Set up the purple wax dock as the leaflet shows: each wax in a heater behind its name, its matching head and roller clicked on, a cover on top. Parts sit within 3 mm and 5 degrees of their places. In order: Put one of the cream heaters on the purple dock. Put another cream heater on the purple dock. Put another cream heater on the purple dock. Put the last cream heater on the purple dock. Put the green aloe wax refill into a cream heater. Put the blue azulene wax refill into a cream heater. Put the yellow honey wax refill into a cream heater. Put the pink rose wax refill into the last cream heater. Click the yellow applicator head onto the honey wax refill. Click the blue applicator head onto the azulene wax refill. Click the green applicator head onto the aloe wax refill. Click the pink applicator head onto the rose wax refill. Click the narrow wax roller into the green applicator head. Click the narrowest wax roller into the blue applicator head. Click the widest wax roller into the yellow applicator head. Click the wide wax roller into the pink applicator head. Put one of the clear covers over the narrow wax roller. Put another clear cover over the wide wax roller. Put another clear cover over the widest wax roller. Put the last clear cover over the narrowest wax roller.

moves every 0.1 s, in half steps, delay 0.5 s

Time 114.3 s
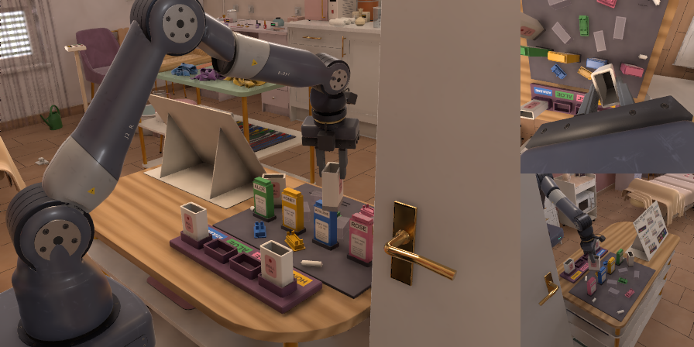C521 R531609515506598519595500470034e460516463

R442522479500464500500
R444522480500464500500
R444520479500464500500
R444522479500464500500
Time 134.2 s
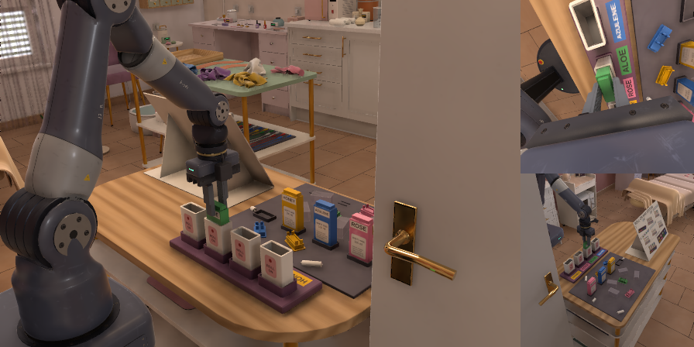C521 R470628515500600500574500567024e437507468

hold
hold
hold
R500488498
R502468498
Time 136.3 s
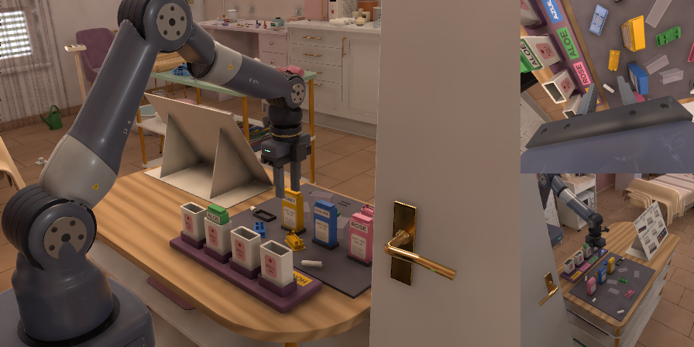C521 R515623524500600500573501568039e462523476

hold
hold
R498498500500498500500
hold
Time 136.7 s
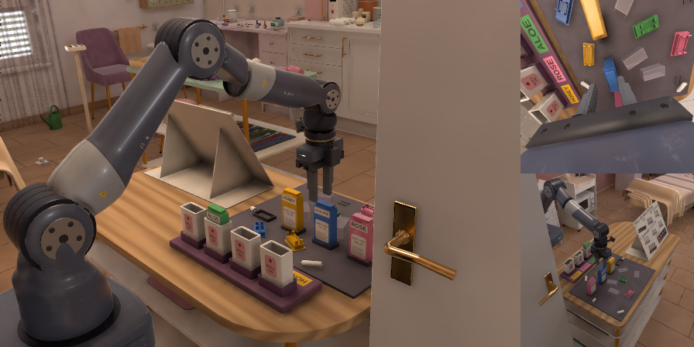C521 R530627527500600500573501568039e470533479

R500508498
R500524498500502500500
R498534498
R498536498
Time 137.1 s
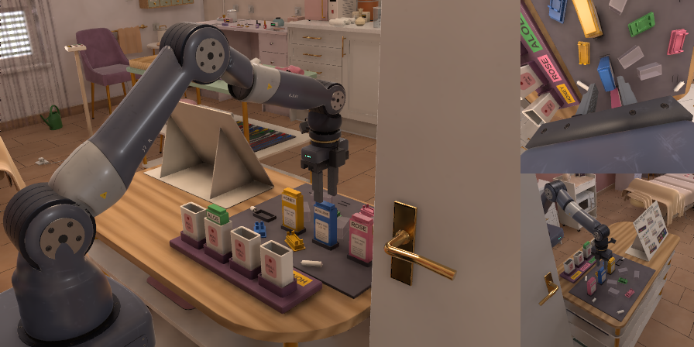C521 R531627527500600500573500568039e470533479

R498528498
hold
hold
R500498498502502500462
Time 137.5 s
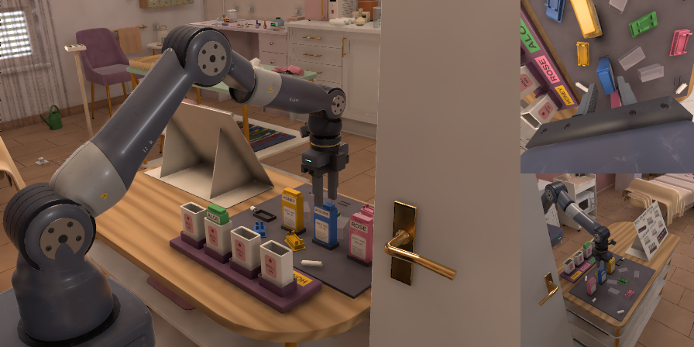C521 R531632527500600500573500568039e472535480

hold
R500498498500500500500
hold
hold
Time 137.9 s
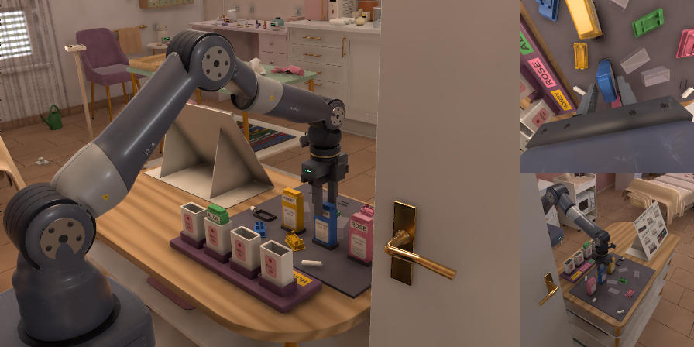C521 R531636527500600500573500568039e472536481

hold
R498494498
R496476499
R488456500
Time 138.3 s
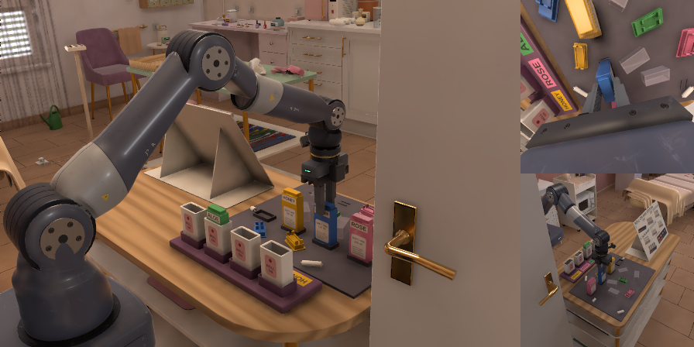C521 R531636527500600500574500568024e472536480

R456446501
R426444504
R410448504
R404452505
R404454505
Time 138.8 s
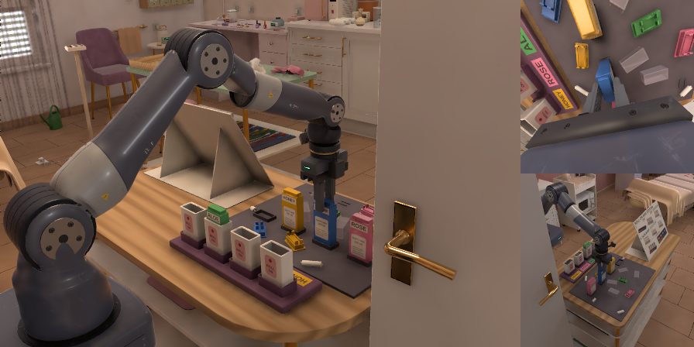C521 R530631527500600500574500568024e471534480

R406456505
R405456503
R405454503
R404454505
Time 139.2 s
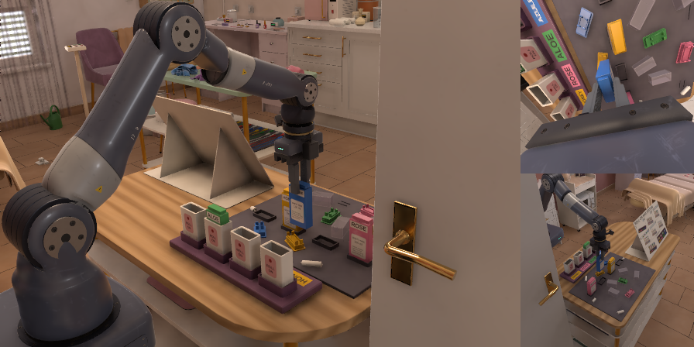C521 R512620528500600500574500567024e457520476

R406456505
R406456505
R406460505
R406488505
